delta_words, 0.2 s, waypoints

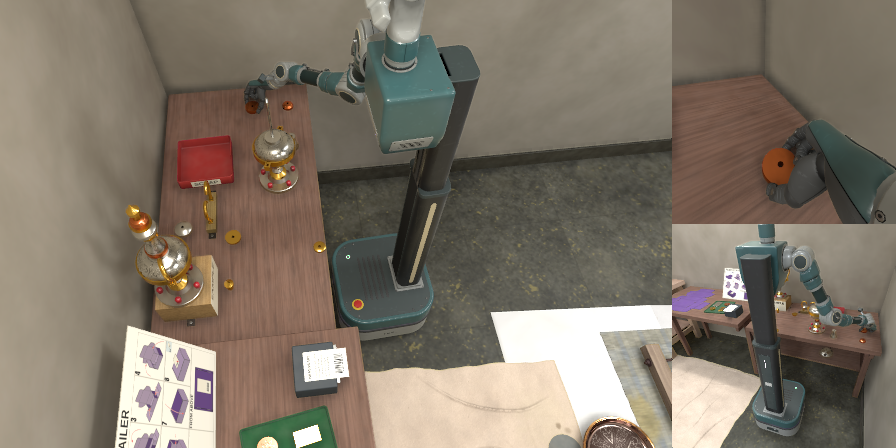R -322 1430 1403, -32 88 -34, -73 0 69, 34, tips 15 12 124, 15 78 125, 6 44 70, -10 40 61, -21 40 55. Base. Camera 2165, 0 86 52, 100 0 0

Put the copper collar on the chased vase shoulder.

R up 2 ccw 1 close 14t500519498i502483498m500500497r500500497l501500500 B500500500
